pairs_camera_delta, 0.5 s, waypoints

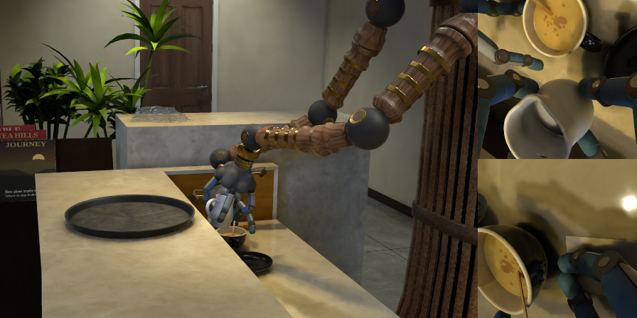R -41 269 2122, 9 95 -30, 54 21 82, 103, tips 0 -108 178, 15 0 179, 0 15 179, -102 0 179. L -52 169 1943, -35 84 42, 93 36 5, 66, tips 0 45 178, 42 0 178, -1 -41 178, -46 -1 178. Camera 721, 2 -98 -20

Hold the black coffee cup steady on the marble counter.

R: position x=+0 y=+0 z=+0 grip=-1 thumb thumb_x=+0 thumb_y=+0 thumb_z=+0 index index_x=+0 index_y=+0 index_z=+0 middle middle_x=+0 middle_y=+0 middle_z=+0 ring ring_x=-1 ring_y=+0 ring_z=+0 | L: position x=-23 y=+10 z=+23 rotation rx=-13.1 ry=-8.4 rz=+12.1 grip=-15 thumb thumb_x=+0 thumb_y=-20 thumb_z=-8 index index_x=-28 index_y=-3 index_z=-12 middle middle_x=+2 middle_y=+27 middle_z=-12 ring ring_x=+29 ring_y=+0 ring_z=-12
